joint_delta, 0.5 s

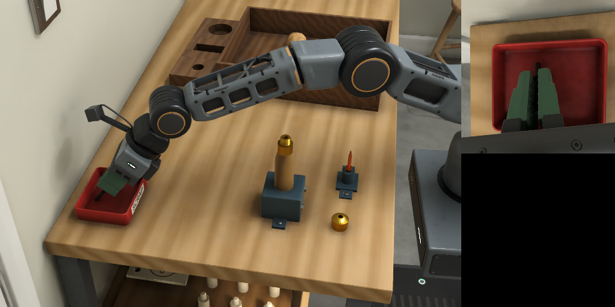R joints -16 55 52 0 34 -165, 762 195 45, 62 17 -77, 7 -98 -16, 6. Torso joints 356. Base. Camera 418 1068 835, 11 -77 -62, -99 -12 -2

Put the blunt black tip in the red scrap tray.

R499500503500498501523 B500500500
